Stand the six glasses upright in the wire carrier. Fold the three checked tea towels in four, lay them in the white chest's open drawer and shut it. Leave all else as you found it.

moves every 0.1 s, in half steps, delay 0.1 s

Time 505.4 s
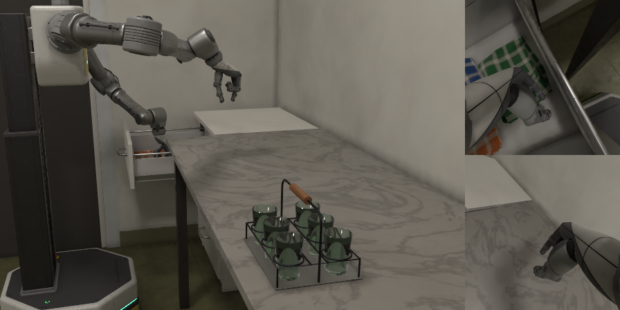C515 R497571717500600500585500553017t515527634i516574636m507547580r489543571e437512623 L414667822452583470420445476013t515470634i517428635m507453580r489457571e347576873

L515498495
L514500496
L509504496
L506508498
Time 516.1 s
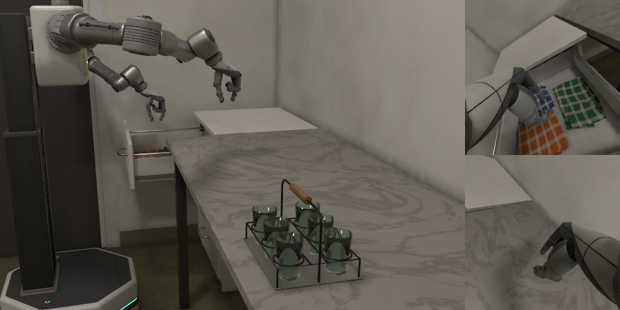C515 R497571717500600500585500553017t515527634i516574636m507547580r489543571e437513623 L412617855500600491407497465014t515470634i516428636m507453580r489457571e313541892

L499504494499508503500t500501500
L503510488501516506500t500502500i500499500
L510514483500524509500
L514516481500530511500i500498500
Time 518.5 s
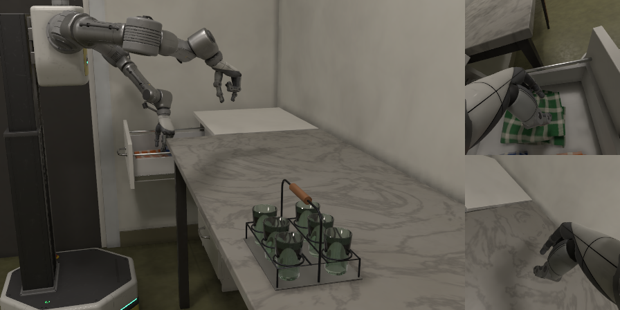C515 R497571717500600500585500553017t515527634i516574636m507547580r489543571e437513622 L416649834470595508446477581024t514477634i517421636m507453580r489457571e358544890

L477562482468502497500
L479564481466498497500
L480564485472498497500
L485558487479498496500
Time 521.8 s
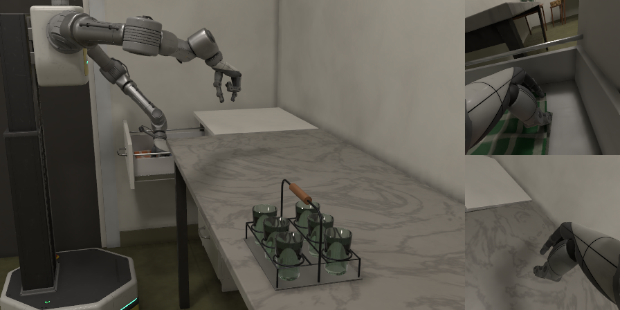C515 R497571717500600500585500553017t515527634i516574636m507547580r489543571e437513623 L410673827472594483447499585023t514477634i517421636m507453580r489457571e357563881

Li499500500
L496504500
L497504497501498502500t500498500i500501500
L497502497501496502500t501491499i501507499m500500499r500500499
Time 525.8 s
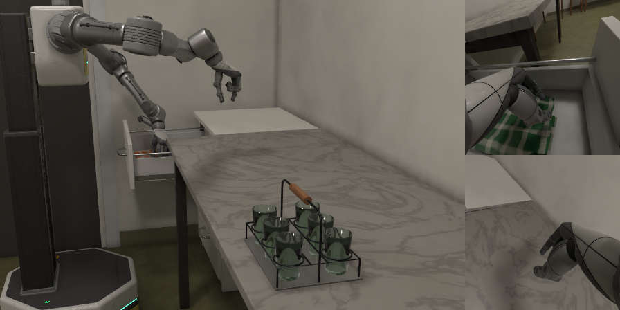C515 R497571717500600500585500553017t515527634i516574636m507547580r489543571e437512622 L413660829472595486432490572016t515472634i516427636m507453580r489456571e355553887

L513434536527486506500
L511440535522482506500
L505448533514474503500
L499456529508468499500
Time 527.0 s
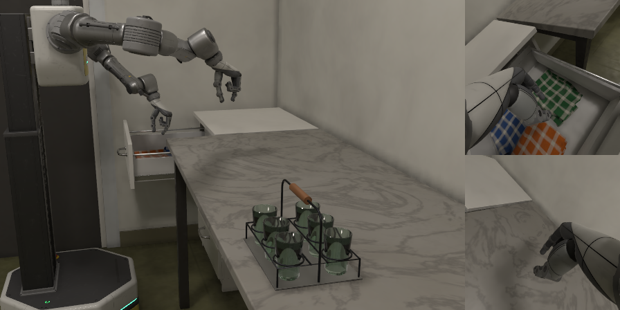C515 R497571717500600500585500553017t515527634i516574636m507547580r489543571e437513622 L415631848475597492404477517016t515472634i516427636m507453580r489456571e333538895

L488468518503470488500
L485470515504470483500
L480470515503470481500e447498495
L482472514503472481500
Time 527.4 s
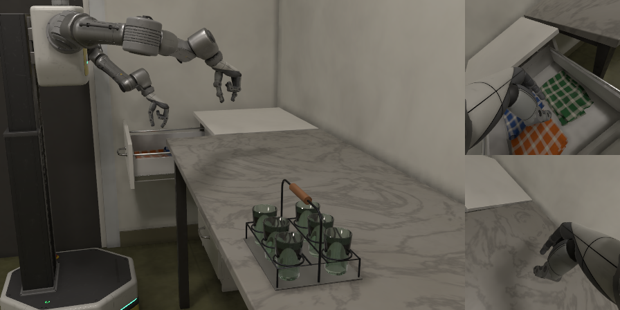C515 R497571717500600500585500553017t515527634i516574636m507547580r489543571e437513623 L413623852487599490401486491016t515472634i516427636m507453580r489456571e323537895

L484474513502476484500
L486478508501480487500
L490482507502482488500
L493490503501488493500
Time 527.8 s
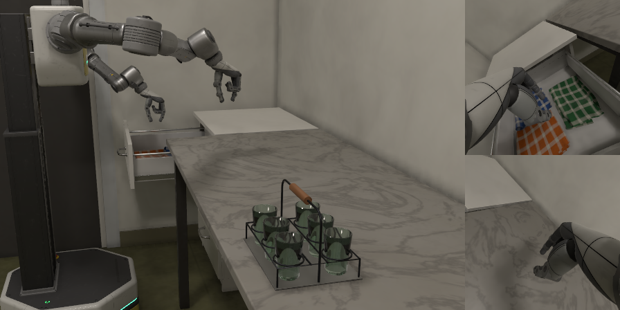C515 R497571717500600500585500553017t515527634i516574636m507547580r489543571e437513623 L411618855500599490404498474016t515472634i516427636m507453580r489456571e313536893

hold
hold
L498498501
hold
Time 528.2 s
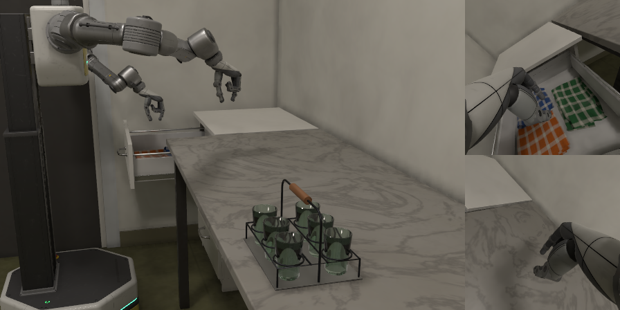C515 R497571717500600500585500553017t515527634i516574636m507547580r489543571e437513623 L410617855503599490405500470016t515472634i516427636m507453580r489456571e310537893

L489498500501500497500t500499500i500501500
L476498500502500490500
L461496502505500481500t500498500
L448496501504502474500t501494499i501506499m500500499r500500499
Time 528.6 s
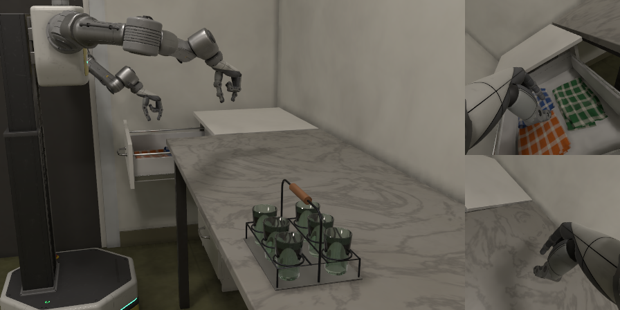C515 R498571717500600500585500553017t515527634i516574636m507547580r489543571e437513623 L407617856507599491405504470014t515471634i516427636m507453580r489456571e307537892

L440496502505502472500t500498500i500502500m500500501r501500500
L438496503505502472500t500499500m500500501r501500500e386524438
L440496502507502471500t500495499i500505499m500500499r500500499e380536419
L440496502506502469500t500499500i499501500m500499500r499500500e374552391
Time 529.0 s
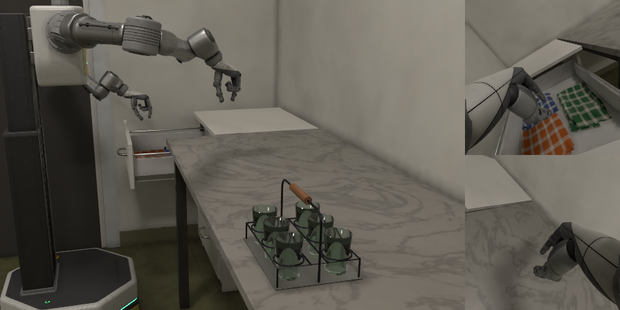C515 R497571717500600500585500553017t515527634i516574636m507547580r489543571e437513623 L396615856527596495407525472010t515468634i517430636m507453580r490456571e286540882

L439496505506500469500t500497500i500504500
L437496506505500472500t500498500i500502500
L439500505505500472500t500500501i500501500
L438508503507500471500t500498500i500502500
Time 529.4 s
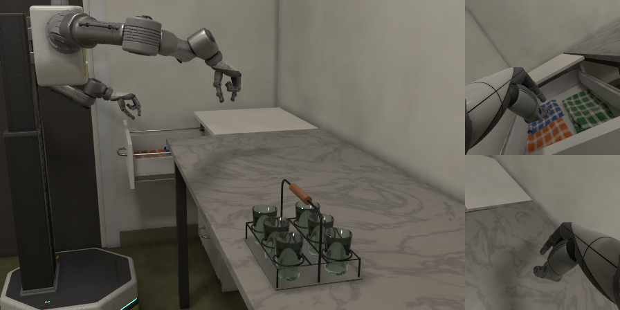C515 R497571717500600500585500553017t515527634i516574636m507547580r489543571e437513623 L385614857546589499414545475005t516464634i517434635m507452580r489456571e260552854

L438516503507500471500t500496499i500504499m500501499
L441520500505502472500t500498500i500501500m500501500
L443522499505502472500t500497500i500502500
L444524501506500469500t500499500i500501500e544548381
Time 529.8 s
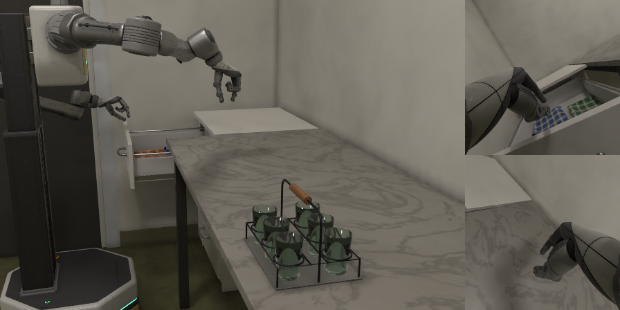C515 R497571716500600500585500553017t515527634i516574636m507547580r489543571e437513623 L373617857563577502425562478001t516462634i517436635m507453580r489456571e255572808

L444526501506500469500t500493498i501507498m500500498r500500498e544540411
L445526500505502472500t500498500i500501500m500499500r500500501e538530442
L450530500506502473500t500498501i500502501e534526468
L461542502504502474500t500499501m500500501
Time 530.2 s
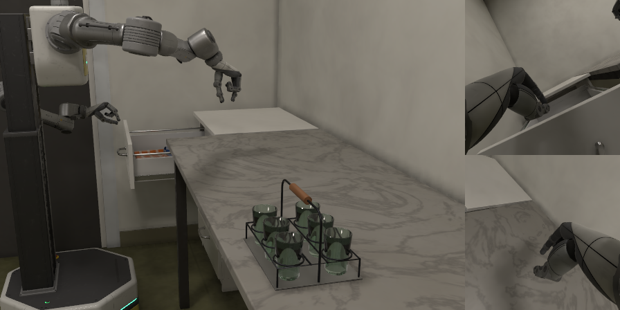C515 R497571716500600500585500553017t515527634i516574636m507547580r489543571e437513623 L362621857578562505440578482000t517458634i517440635m507453579r489456571e264580788

L477556503503500481500t500497500i500503500
L500572504t501496500i501505500
L514578507501500497500t500498499i500502499r500500499
L518574507t500493497i501508497m500500498r500500498
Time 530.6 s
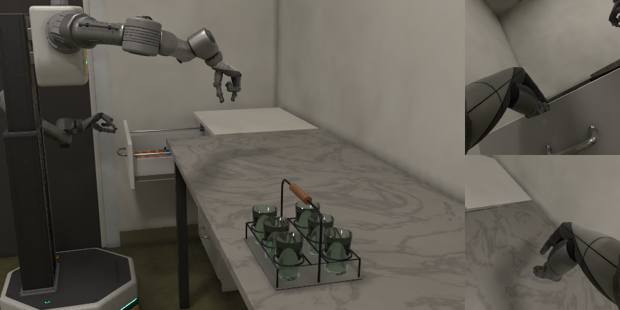C515 R497571717500600500585500553017t515527634i516574636m507547580r489543571e437513623 L359634858585553506449584484000t517456635i518442636m507453580r489456572e271587787

L515562504t501486495i502514494m500500496r500500497
L512548502t501493498i501506498r500500497
L505532502t500496499i500504499m500500497r500500497
L501514502i501503499m500500497r500500497
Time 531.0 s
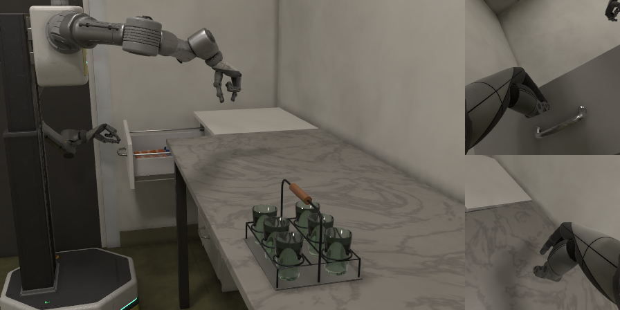C515 R497571717500600500585500553017t515527634i516574636m507547580r489543571e437513623 L362646858585552506449585484000t518455634i518443635m507453576r489456568e279593792

Lt501497499m500500497r500499497
Li501504499
hold
L505500502498500501500
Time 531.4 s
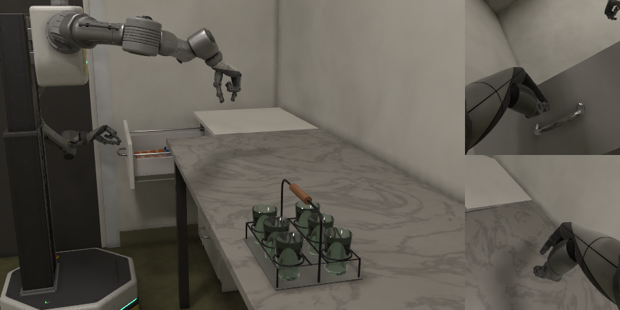C515 R497571717500600500585500553017t515527634i516574636m507547580r489543571e437513623 L362647859585553506449584484000t518455634i518442636m507453573r489455565e280593793

L517500504
L525498507
L525498507
L522500506i500503499
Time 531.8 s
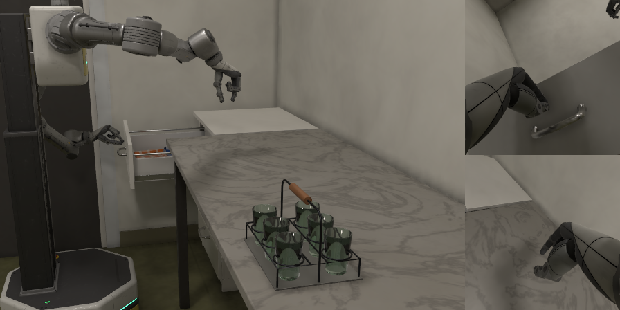C515 R497571717500600500585500553017t515527634i516574636m507547580r489543571e437513623 L366647860585553506448584484000t518455634i518443636m507453573r489455565e281594794

L519500505
L519500505
L520500506t501496499
L523500507t501497499
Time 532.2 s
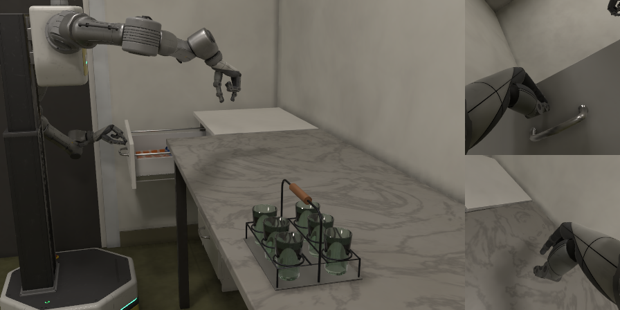C515 R497571717500600500585500553017t515527634i516574636m507547580r489543571e437513623 L370647860585553506448584484000t517456634i518444635m507453573r489455565e283595795

L525500507
L532500508e523512503
L537500510i501501499
L546500511t501496498
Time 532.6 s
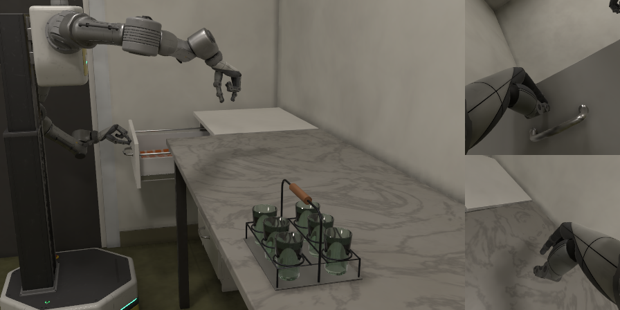C515 R497571717500600500585500553017t515527634i516574636m507547580r489543571e437513623 L376647862585553506448584484000t517457634i518445635m507453573r489455565e286597796

L553500512
L561500515t501497498i500500501
L567500514
L570500515
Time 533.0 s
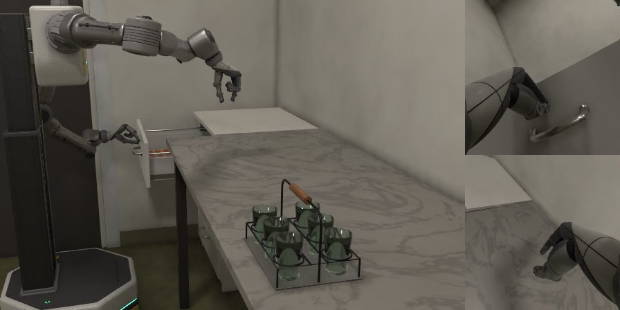C515 R497571717500600500585500553017t515527634i516574636m507547580r489543571e437513623 L387647865585553506448584484000t517458634i519445635m507453573r489455565e291600800

L571500517i500499500
L571500517
L571500517
L571500517
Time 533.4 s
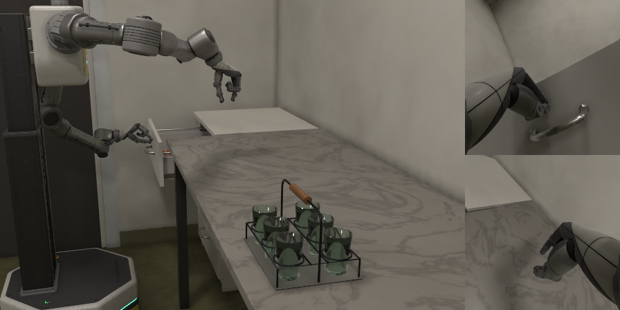C515 R497571717500600500585500553017t515527634i516574636m507547580r489543571e437513623 L402647868585553505448584484000t517458633i519445635m507453573r489455565e300603805

L571500517
L569500518
L568500516e558510518
L568500516
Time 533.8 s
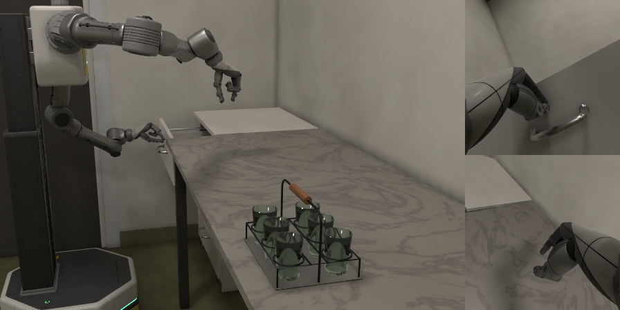C515 R497571717500600500585500553017t515527634i516574636m507547580r489543571e437513623 L416647872585553505448584484000t517458633i519445635m507453573r489455565e310606810

L568498516t501497499
L564498516
L556500513i500498500
L547500512
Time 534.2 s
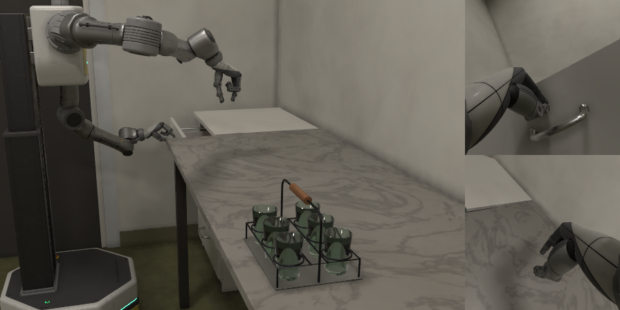C515 R497571717500600500585500553017t515527634i516574636m507547580r489543571e437513623 L430647875585553505448584484000t517458633i519445635m507453573r489455565e322607815

L539498509
L532498508
L525498507
L519498505
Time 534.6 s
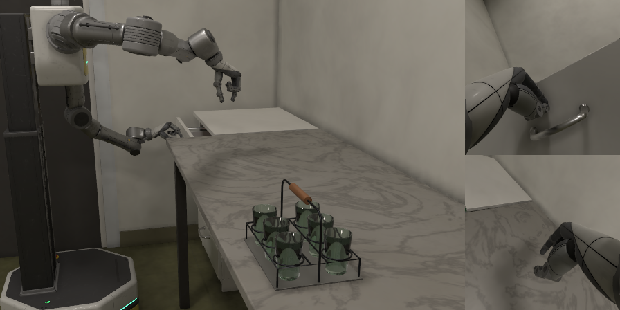C515 R497571717500600500585500553017t515527634i516574636m507547580r489543571e437513623 L438648877585553505448584484000t517457633i519445634m507453573r489455565e329607818

L515498504
L508498503
hold
hold
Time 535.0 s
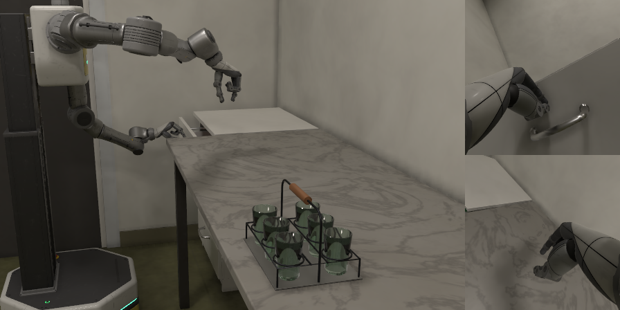C515 R497571717500600500585500553017t515527634i516574636m507547580r489543571e437513623 L441647878584553506448584484000t517457633i519444634m507453573r489455565e332607819

L501500502
L505500502
L510498502
L512498503500498500500
L512500503
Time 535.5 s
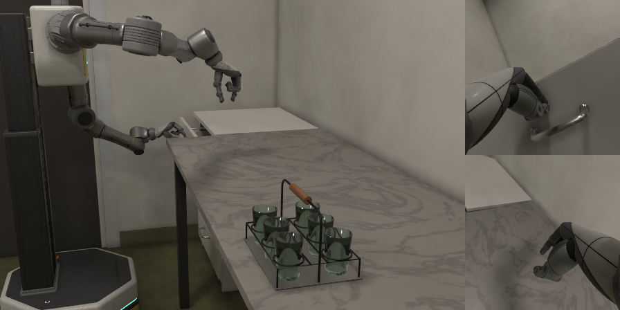C515 R497571717500600500585500553017t515527634i516574636m507547580r489543571e437513623 L442647878584553506448584484000t517458633i519445634m507453573r489455565e333607820

L511500504
L511498504
L511498504
L511500504
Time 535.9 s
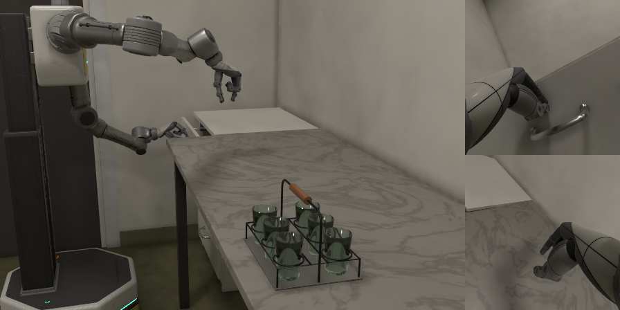C515 R497571717500600500585500553017t515527634i516574636m507547580r489543571e437513623 L445647879584553506448584483000t517458633i519445634m507453573r489455565e335607820

L511500504
L511500504
L511498504
L512498503
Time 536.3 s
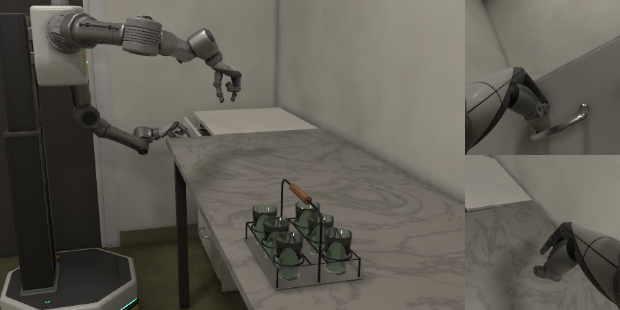C515 R497571717500600500585500553017t515527634i516574636m507547580r489543571e437513623 L447648880584553506448584483000t517457633i519444634m507453573r489455565e337606821

L512500503t500498499
L512500503
L511498504
L511498504
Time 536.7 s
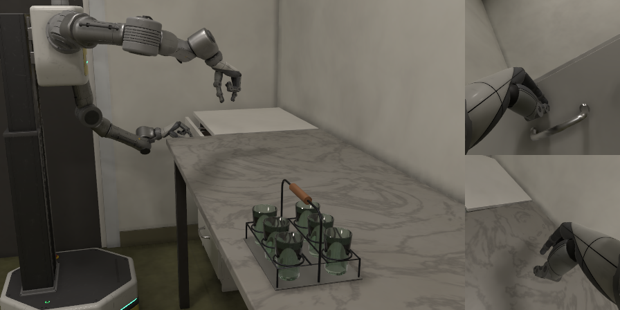C515 R497571717500600500585500553017t515527634i516574636m507547580r489543571e437513623 L450647880584553506448584484000t517458633i519445634m507453573r489455565e340606822

L511500504
L511500504
L512500503
L512498503
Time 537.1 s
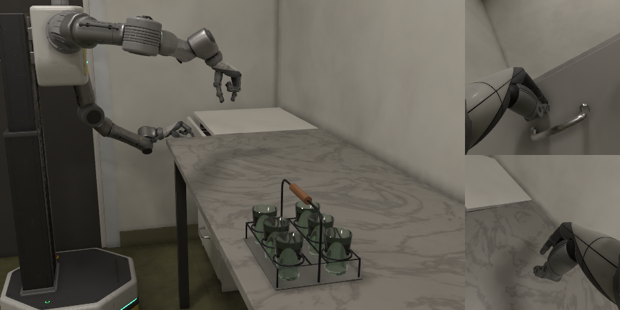C515 R497571717500600500585500553017t515527634i516574636m507547580r489543571e437513623 L452647881584553506448584483000t517458633i519445634m507453573r489455565e342606823

L511498504
L510500502
L510500502
L512498503
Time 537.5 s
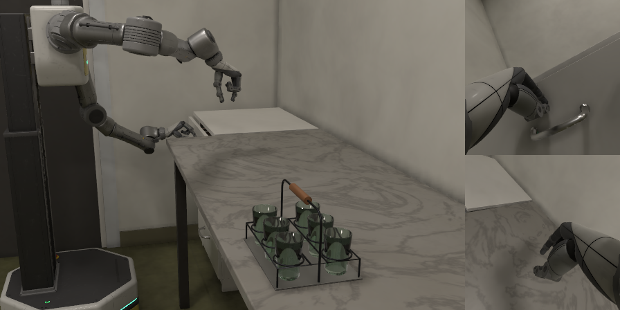C515 R497571717500600500585500553017t515527634i516574636m507547580r489543571e437513623 L454648881584553506448584483000t517458633i519445634m507453573r489455565e344605824

L512498503
L512500503
L511500504
L511498504
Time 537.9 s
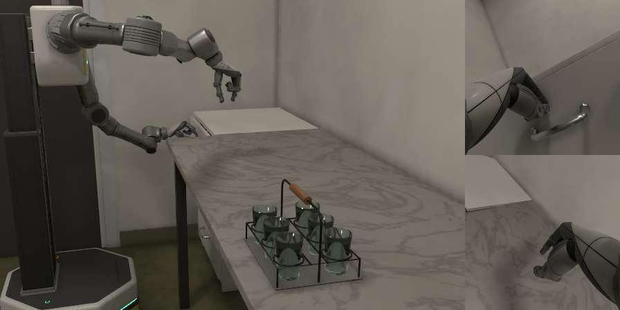C515 R497571717500600500585500553017t515527634i516574636m507547580r489543571e437513623 L457648882584553506448584483000t517458633i519445634m507453573r489455565e347605825

L511498504
L511500504i499498501
L511500504
L512498503
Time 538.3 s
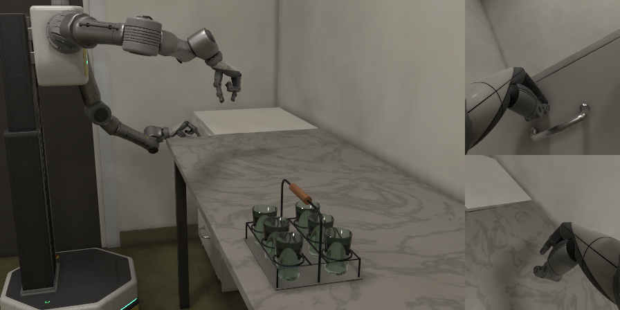C515 R497571717500600500585500553017t515527634i516574636m507547580r489543571e437513623 L459648883584553506448584483000t517458633i519445634m507453573r489455565e349604826

L512498503
L511498504t501497500
L508498503t501494499i501504499m500500501r500500501
L508498503t499507501i500496501m500500507r500501506
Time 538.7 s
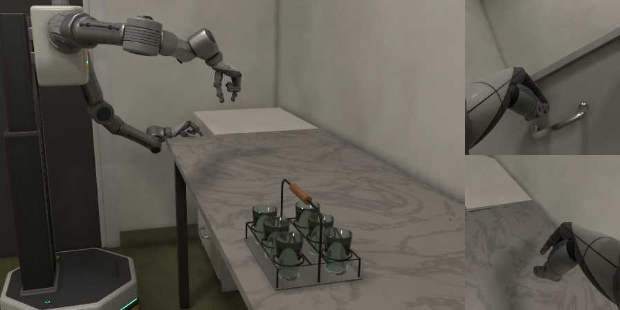C515 R498571717500600500585500553017t515527634i516574636m507547580r489543571e437512623 L462648883584553506448584483000t517457633i518443635m507453573r489455565e352603827

L508500503t499504501i499499501
L510498502t499502501i499499501
L510498502t500500501i499500501
L512500503t501498500i500498501
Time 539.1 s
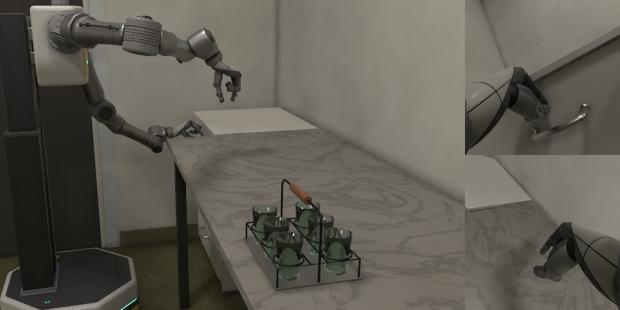C515 R497571717500600500585500553017t515527634i516574636m507547580r489543571e437512623 L464647884585553506449584483000t517461634i519446635m507453580r489456571e354603828

L514502503t501496500
L517502504
L497502499
Lt501495498i499494502
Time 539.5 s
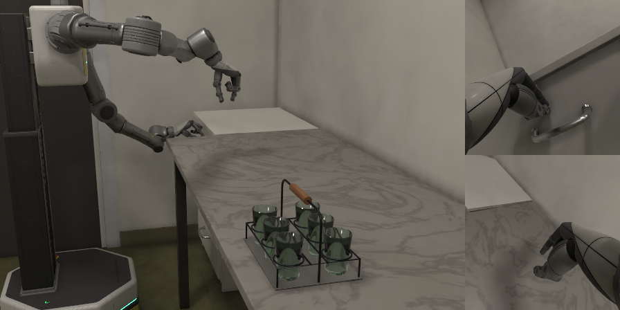C515 R497571717500600500585500553017t515527634i516574636m507547580r489543571e437513623 L465647885585553506448584483000t516463636i520451633m507453580r489456571e356602829

Lt502490496i500503499m500500498r500500499
Lt503485494i502510496m500500496r500500497
Lt503482493i502512495
Lt503484493i502511494m500500497r500500497
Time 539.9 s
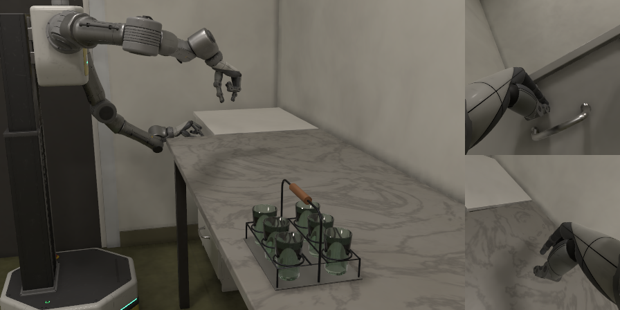C515 R497571717500600500585500553017t515527634i516574636m507547580r489543571e437513623 L464648884584553506448584484000t517459634i520448634m507453577r489456569e355602828

R496498500t500498500i500502500 L493498494t501493497i499502498m500500497r500500497
R493498499 L479496492t500498499i498497501m500500497r500500497
R488498497t500497500i500503500 L458494490m500500497r500499497
R485498496t499496500i499505500 L442490488499502498500t500499499i499499500
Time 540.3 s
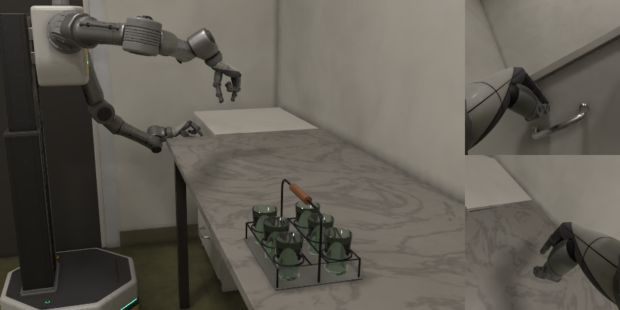C515 R497571716500600500585500553019t514526634i517576636m507547580r489543571e437512622 L462647883584554506448584483000t517458633i519445635m507453574r489456565e353603827

R483498496t500498500i500503500 L435488485t500500499i500499500
R483498496t499495500i500505500 L437486486t499503500i499494501m500500503r500501503
R485498496t500498500i500501500 L439482485t499505501i499491501m500500507r500501506
R485498496t499495500i500504500 L439480485t498509501i498488500r500501506
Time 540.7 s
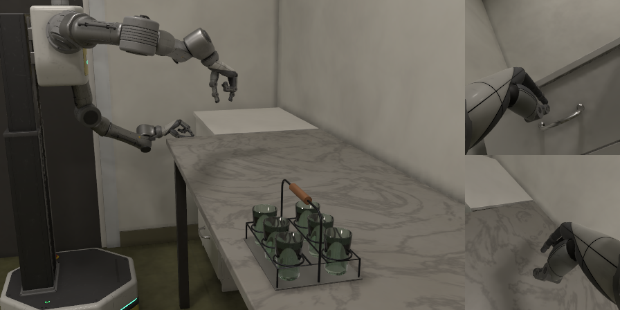C515 R494571716500600500585500553026t514522634i516581636m507547580r489543571e436512621 L448645880584553506448584483000t517460633i519441636m507453574r489456566e338606823

R485500496t500498500i500501500 L439478485t499505501i499493500m500500505r500500504
R485500496t499495500i500505500 L440478487t499505501i499494500
R483498496t500499500i500502500 L440476487i499497500
R483498496t499496500i500504500 L442476486t499505500i499494500
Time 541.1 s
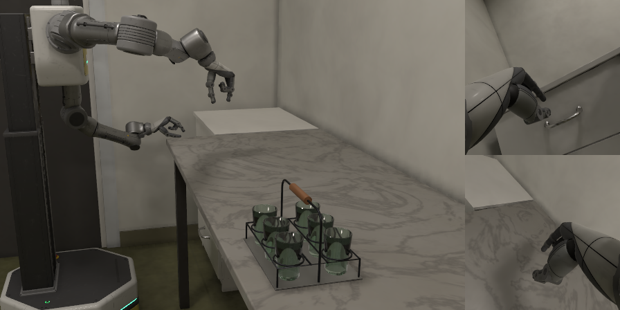C515 R491571715500600500585500553032t513517634i516584636m507547580r489543571e434512619 L436640877584553506448584483009t516467634i517432636m507453580r489456571e324607818

R485498496t500499500i500501500 L442476486500500500500t500502500i499497500
R485498496t499495500i500504500 L442474486499500503500t499504500i499495500e441492480
R483498496t500498500i500502500 L442472486498500505500t500502500i500498500e439488485
R483498496t499495500i500505500 L443470485497500508500t499505500i500495500e433484492
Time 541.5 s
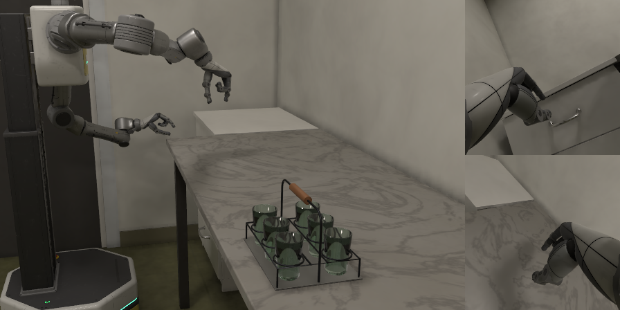C515 R488571714500600500585500553037t513514634i516587636m507547580r489543571e432511618 L423635874583555506447583483015t515471634i516427636m507453580r489456571e311605814

R485498496t500498500i500502500 L444470487497502508500t500502500i500498500e431480497
R485498496t499495500i500505500 L444470487497502508500t499504500i499495500e433476501
R486498497t500497500i500503500 L445470489497500508500t500501500i500498500e435474500
R486498497t499495500i500506500 L449472487497500508500t499505500i500495500e441474500
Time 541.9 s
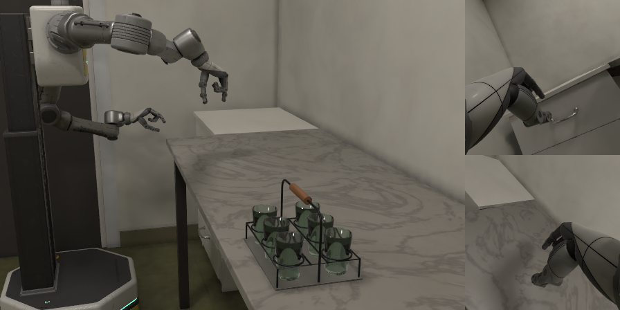C515 R485571713500600500585500553043t512510634i516592636m507547580r489543571e431511617 L412629871580560504441579481021t514475634i516422636m507453580r489456571e296601813

R488500497i500503500 L458476490496500506500t500502500i500498500
R490500498t499494500i500506500 L468482492498500505500t499505500i500496500
Rt499492500i500507500 L478488494t499506500i500494500
R496498500t498490500i500510500 Lt499509500i500491500
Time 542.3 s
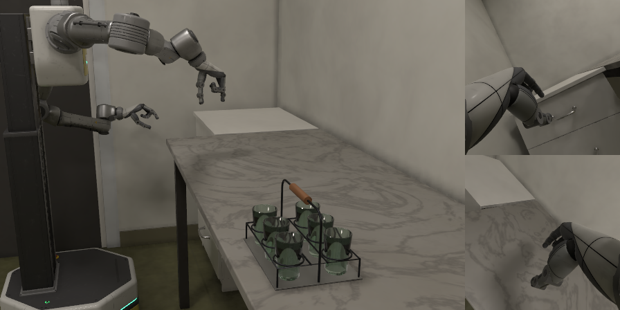C515 R483571712500600500585500553052t511505634i516598636m507547580r489543571e430510616 L403624868576565504437575480027t514479634i516418636m507453580r489456571e285596813

Rt498489499i500510499 Lt498510500i500490500
Rt498490499i500509499 Lt498511500i500490500
R498498501t499494499i500506499 Lt498511499i500490499
Lt498511499i500490499
